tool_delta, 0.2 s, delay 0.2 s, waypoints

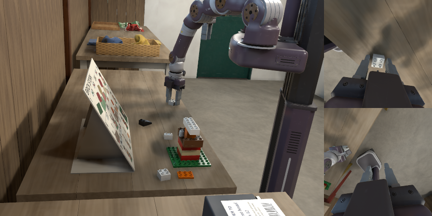R 248 202 1657, 0 100 0, 54 0 84, 37. L 91 507 1466, 0 100 0, -77 0 64, 47. Base. Camera 525, 2 35 94, 100 -7 0

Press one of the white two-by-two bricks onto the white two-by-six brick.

R500500500500500500500 L500500501501500499460 B500500500
